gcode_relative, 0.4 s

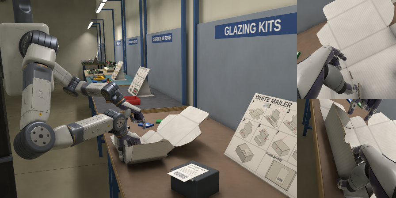R 377 -225 15, 3 1 -100, 81 59 3, 57, tips 17 13 124, 21 90 125, 4 79 124, -12 80 121, -27 82 109. L 494 -80 86, -7 -27 -96, -98 22 0, 50, tips 15 -2 124, 15 -91 125, 6 -44 74, -10 -40 66, -21 -39 59. Base. Camera -102 -1285 480, 48 86 -18, 87 -49 -3

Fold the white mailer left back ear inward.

T1 G91 G1 X0.0 Y0.0 Z0.0 A0.0 B0.0 C0.0 S58.2
T2 G91 G1 X29.1 Y85.9 Z-24.3 A-9.4 B2.1 C-10.2 S49.2
T2 M100 (thumb) -0.5 -1.4 -0.1
